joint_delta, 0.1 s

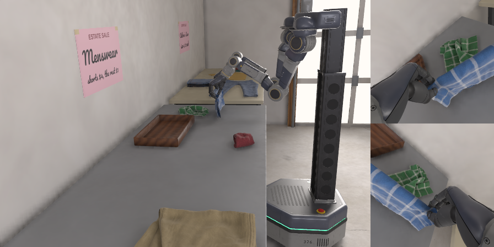R joints -4 20 14 103 1 -85 -8, 521 -236 902, 1 0 -100, 100 -2 1, 0, tips 16 42 123, 22 55 125, 4 54 124, -12 50 122, -27 52 109. L joints -42 31 16 88 -22 -82 19, 530 -12 902, 1 0 -100, -100 5 -1, 0, tips 15 -42 123, 21 -55 125, 4 -53 124, -13 -49 122, -28 -52 109. Torso joints 599. Base. Camera 389 1973 1357, 16 -94 -30, -99 -15 -5

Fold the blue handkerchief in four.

R505527498465493505494500t501507497i499493498m500499500r500500500l500500500 L512525500463501513494500t501492497i499508497m500501500r500499500l500500500 B500500500
